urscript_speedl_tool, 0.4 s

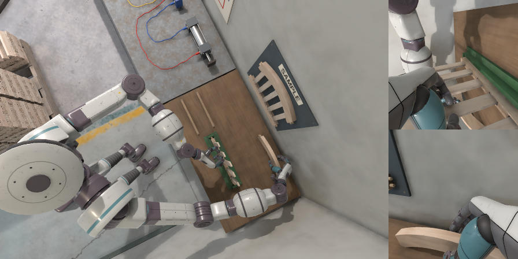R 523 1315 -121, -21 87 46, 91 0 41, 42, tips 21 27 153, 30 89 154, 6 89 154. L 168 1243 -75, 79 47 40, -44 -2 90, 11, tips 25 -35 134, 26 -77 136, 9 -56 78. Base. Camera 1407, 0 100 6, 100 0 0

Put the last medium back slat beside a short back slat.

speedl(in_tool([0.000, 0.000, 0.000, 0.00, 0.00, 0.00]), a=5) # right
rq_move(165) # right
set_thumb([0.000, 0.000, 0.000]) # right
set_index([0.000, 0.000, 0.000]) # right
set_middle([0.000, 0.000, 0.000]) # right
speedl(in_tool([0.007, 0.000, 0.003, 0.00, 0.00, 0.00]), a=5) # left
rq_move(255) # left
set_thumb([0.000, 0.000, 0.000]) # left
set_index([0.000, 0.000, 0.000]) # left
set_middle([0.000, 0.000, 0.000]) # left
set_base([0.000, 0.000, 0.000])
